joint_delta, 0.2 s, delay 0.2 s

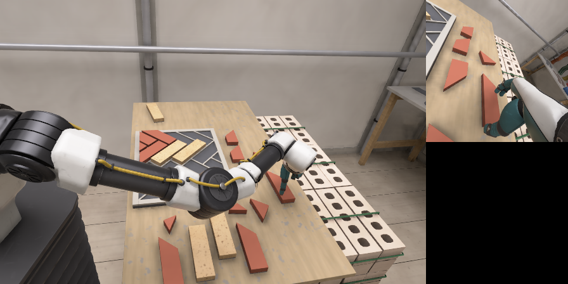R joints 22 62 54 70 -58 -24, 416 -714 963, 0 1 -100, 98 -19 0, 73, tips 15 2 124, 24 90 125, 6 91 125, -10 41 66, -21 39 60. Torso joints 424. Base. Camera -341 -507 1616, 82 6 -57, 13 -99 8

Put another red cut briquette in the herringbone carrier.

R510494493491496497500t500499500i500500500m500501500r500500500l500500500 B546514501
